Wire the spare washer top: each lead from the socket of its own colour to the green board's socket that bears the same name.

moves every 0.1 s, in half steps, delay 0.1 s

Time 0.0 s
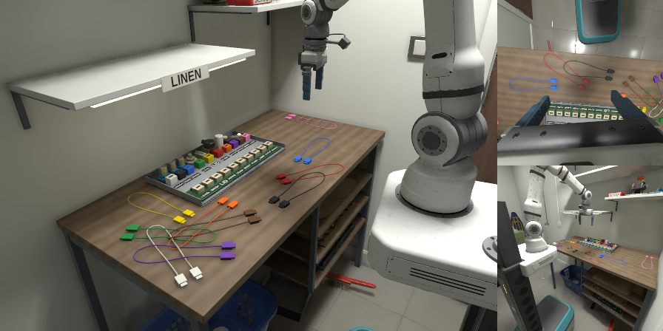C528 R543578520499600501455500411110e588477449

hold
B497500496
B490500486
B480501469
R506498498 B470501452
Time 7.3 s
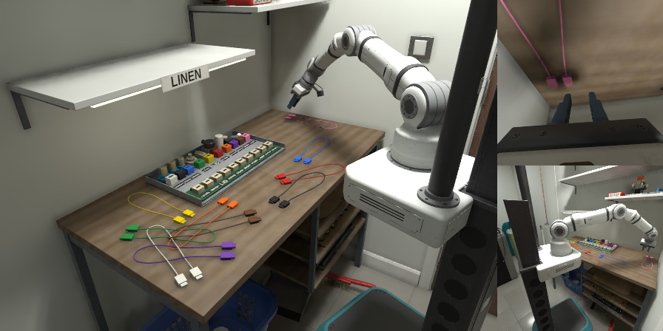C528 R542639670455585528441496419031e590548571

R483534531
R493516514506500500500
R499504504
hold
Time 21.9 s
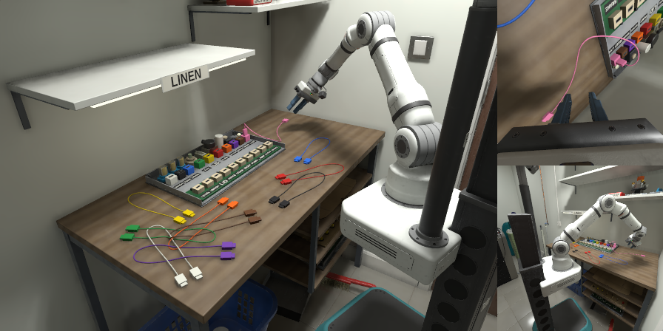C528 R540630633440580507430452447030e595537550

R517508533534442464500
R514510536532444463500
R512508536531444461500
R512508538531444459500
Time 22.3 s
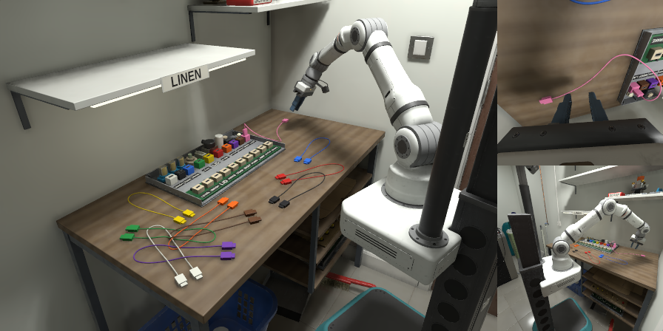C528 R544632640462592507452487413030e590543554

R510508539528442457500
R508508539526444456500
R507508542525444454500
R507506544523444453500
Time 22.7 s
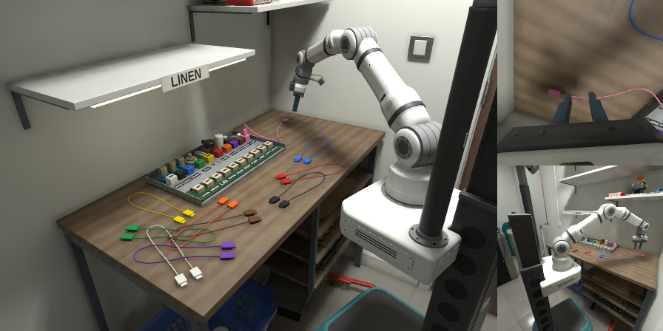C528 R546634649489598515494515401030e583550556

R506508546520446451500
R503510549520448449500
R499508552519450447500
R496508557519452445500
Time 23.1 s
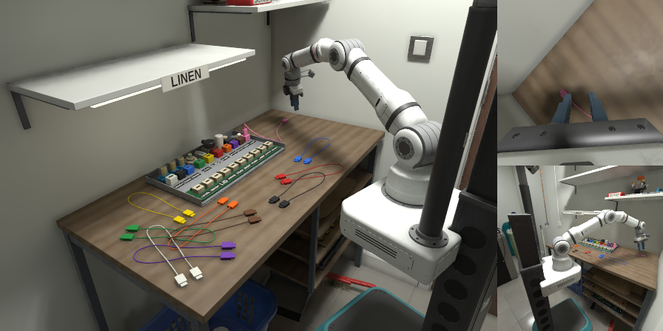C528 R546635659517594531540522411030e574561559

R492512564520454443500
R484516564520456443500
R469524546517462448500
R459530525512468458500
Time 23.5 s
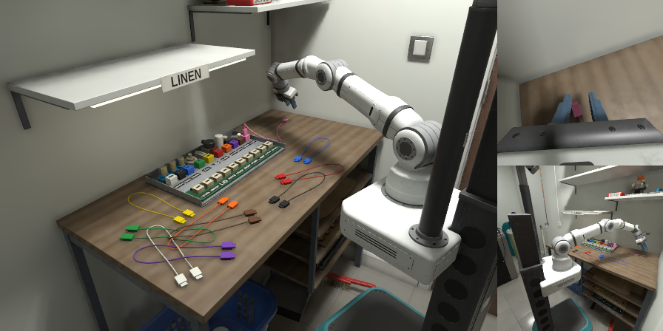C528 R544638671538579549570511429030e567575561

R468536502504480476500
R483536490499492490500
R496520491
R497508497
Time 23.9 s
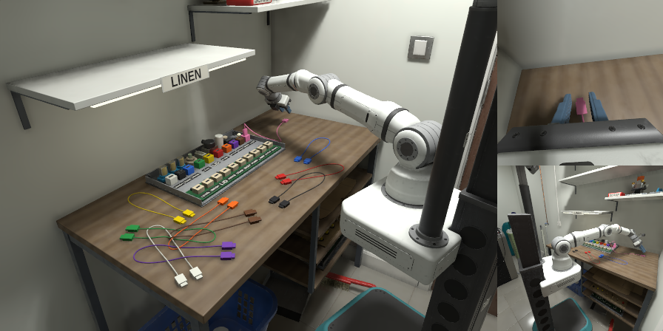C528 R538645671544571556579500438030e561586561

hold
hold
R498508499500496500500
R497520495500490500500
R497526495498488501500
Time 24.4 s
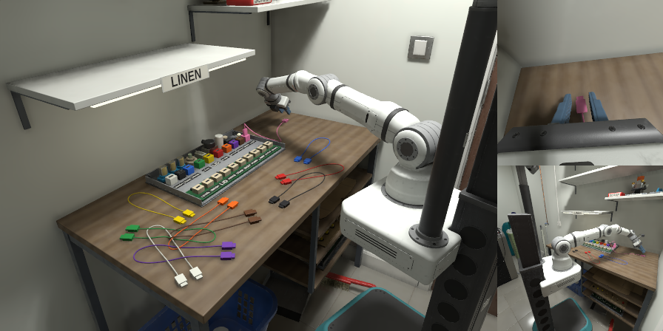C528 R537647671542570557580500440030e561585560

R497530495498488501500
R498532499
R499528498
R500518500
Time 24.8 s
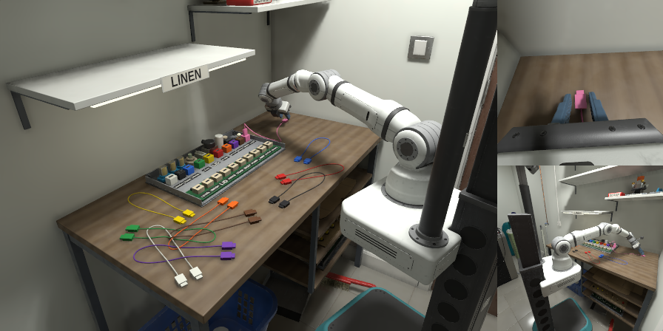C528 R537653670539571559584500445030e561584560

hold
hold
R499500498500500500469
hold
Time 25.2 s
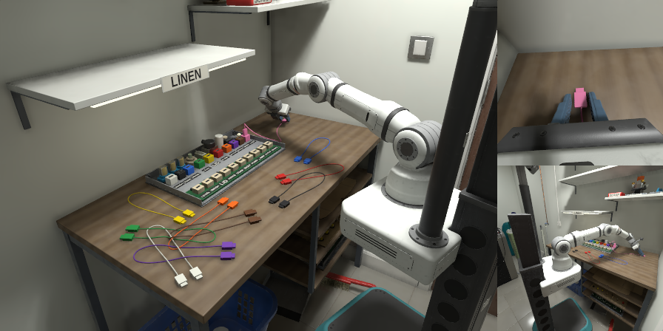C528 R537655670539571559584500445030e561585561

R500498500
hold
hold
hold
R499478498502500501500
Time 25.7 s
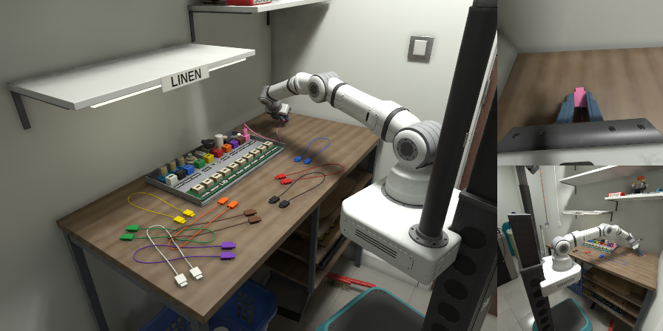C528 R537655670539571559584500445020e561585561

R498456492503500503500
R488438470501500510500
R473440443497502519500
R451448418497506534500
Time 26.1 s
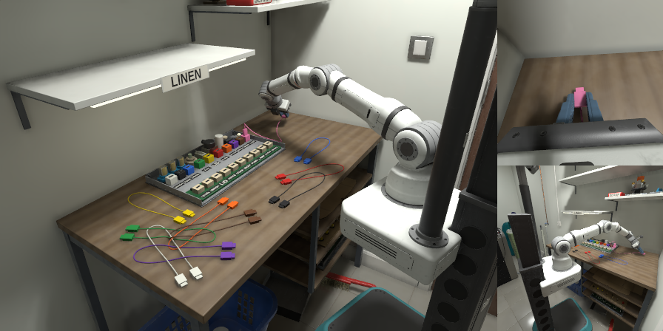C528 R535645666535572560584505445020e562569556

R435460401498510546500
R427470395497518559500
R423476398497524567500
R425478404496528571500
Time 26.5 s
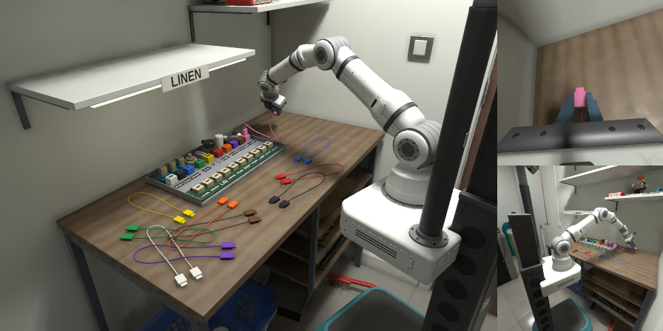C528 R520637645511582557570534437020e563546543

R430480409492532570500
R434482414489534569500
R434484416487534568500
R438486415482536567500
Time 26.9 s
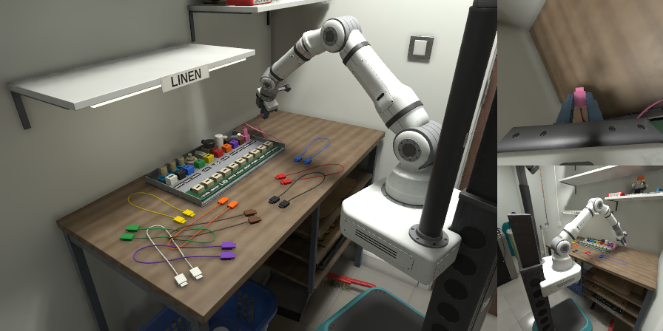C528 R506633626481582554529557423020e566534533

R440484414481536567500
R437482411479536568500
R436482405476534566500
R445490393472534559500
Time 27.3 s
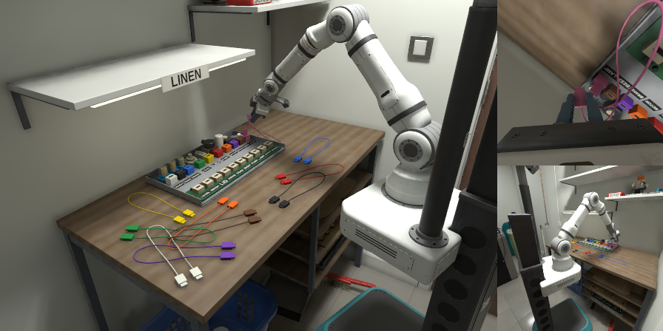C528 R494630610458576551486550414020e568528526

R460498378467532554500
R485508372466528544500
R513516379467524533500
R541528406474520519500
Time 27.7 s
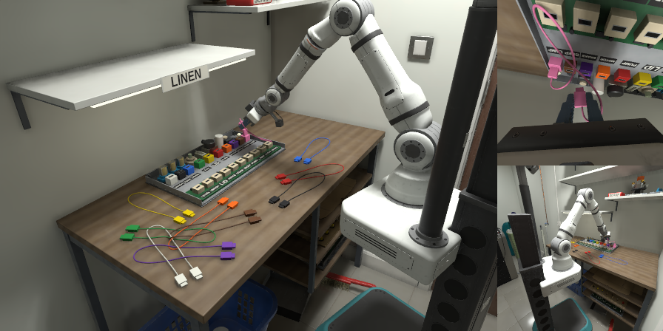C528 R486629582441566546448513415020e569521514

R558536437481514505500
R551538466487508497500
R533534483492504494500
R515522494
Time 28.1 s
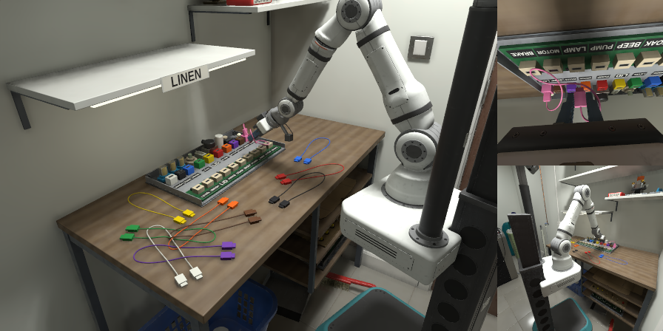C528 R497636570442569544440500420020e570519512

R506508498
hold
hold
hold
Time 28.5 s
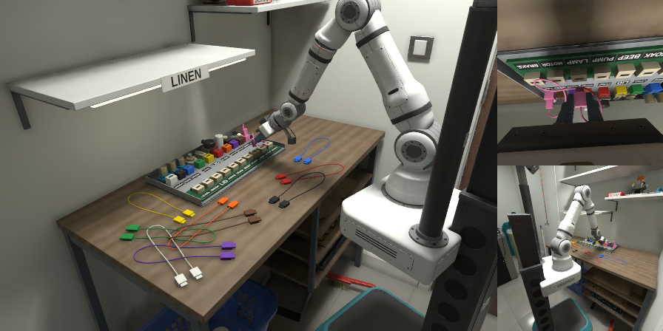C528 R498638569443570543440500420020e570519512

hold
R501510498498498501500
R503520495
R501522498500498500500
R500518500
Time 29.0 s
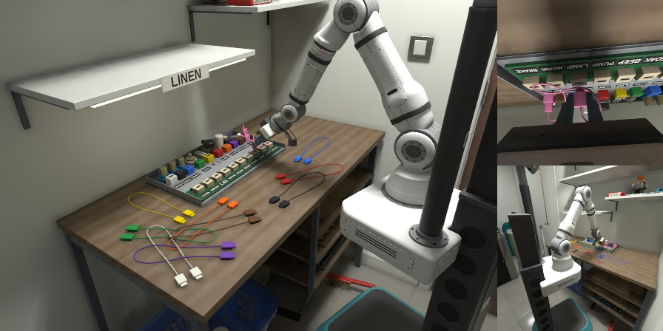C528 R498642569442570542441500419020e569521514

R500516500
R500514500
R500516500
R500522500
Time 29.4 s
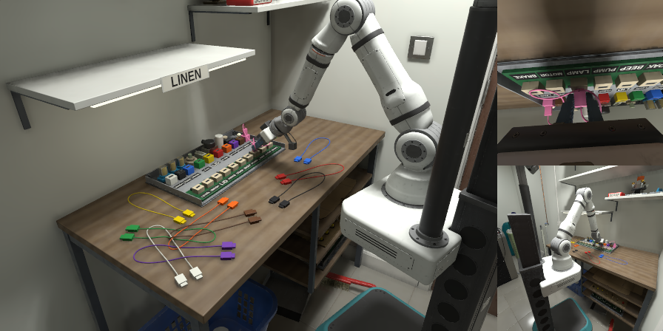C528 R498644569442570542441500419020e567522515

R500528500
R500530500
hold
hold
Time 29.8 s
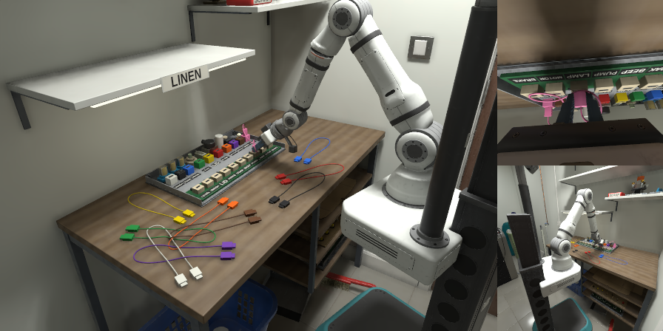C528 R498645569440568543441500419020e566524516

R498512501
R498500501
R498498501
hold
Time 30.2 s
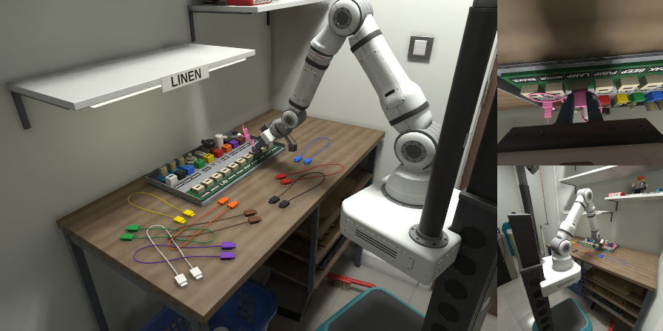C528 R498645569442570542441500419020e566523516

R500498500
hold
R500498500500500500510
hold
hold
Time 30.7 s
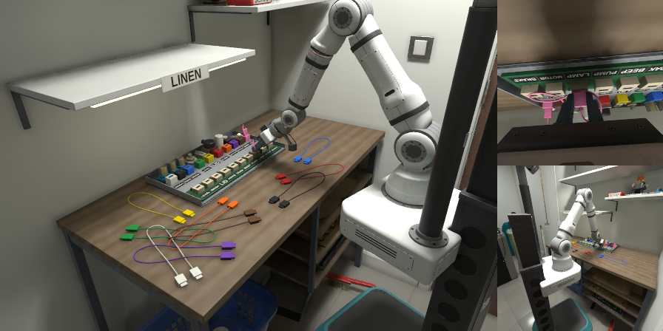C528 R498645569443570542441500419025e567523515

hold
R501496498
R510482491501500502500
R521466484503500503500
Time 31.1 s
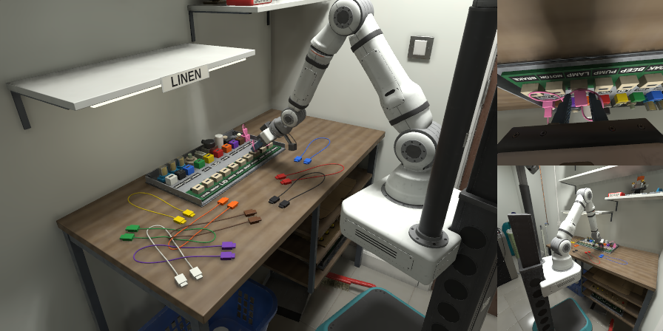C528 R499644568442570542441500419030e568522514

R533442477503500505500
R534424470506498507500
R519414462515484509500
R499418457521468509500
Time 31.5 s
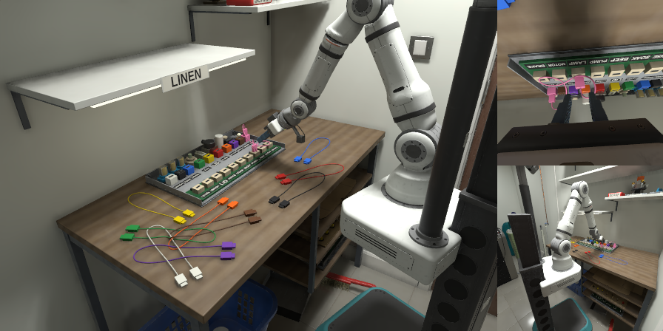C528 R505628562437564544445502417030e580512505

R501448458520456505500
R517482462517452502500
R534506479514454498500
R542514495510456499500
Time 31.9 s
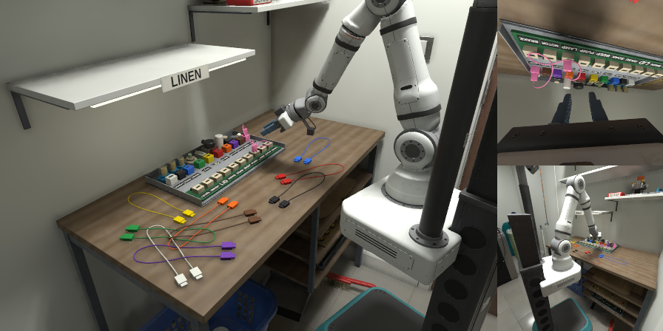C528 R508622555424558529475514404030e587509503

R545514507506456498500
R544516509505456497500
R542516510505452497500
R540516510505450495500
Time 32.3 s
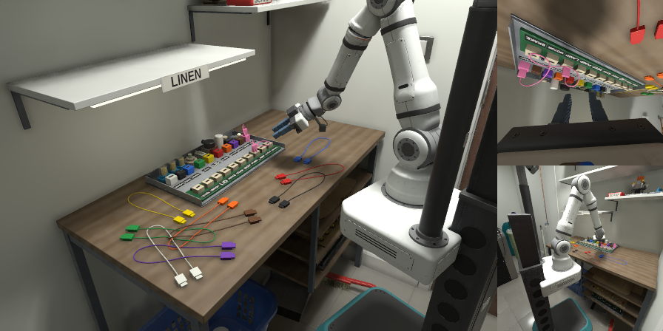C528 R517625556419559505508519402030e591512513

R542518512503448489500
R544518509505446486500
R544520511508442481500
R547522514508438477500
